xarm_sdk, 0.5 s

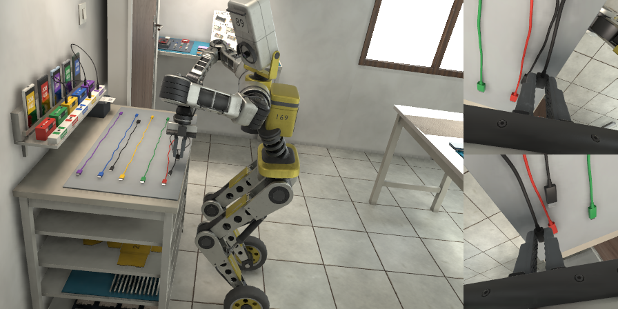R 331 -262 63, 10 -34 -94, 98 -11 14, 11. L 306 153 63, 2 31 -95, -98 -16 -8, 15. Base. Camera 124 1548 792, -1 -89 -45, -99 -5 13
right.set_servo_cartesian([331.1, -262.4, 63.1, 171.5, 18.7, 81.1])
right.set_gripper_position(87)
left.set_servo_cartesian([306.5, 152.5, 63.5, -175.4, 17.4, -79.1])
left.set_gripper_position(114)
base.move(0.0, 0.0, 0.0)

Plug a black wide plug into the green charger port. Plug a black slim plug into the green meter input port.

right.set_servo_cartesian([377.7, -238.0, 98.5, 160.9, 5.1, 64.7])
right.set_gripper_position(0)
left.set_servo_cartesian([366.6, 135.0, 100.2, -169.7, 3.0, -69.9])
left.set_gripper_position(1)
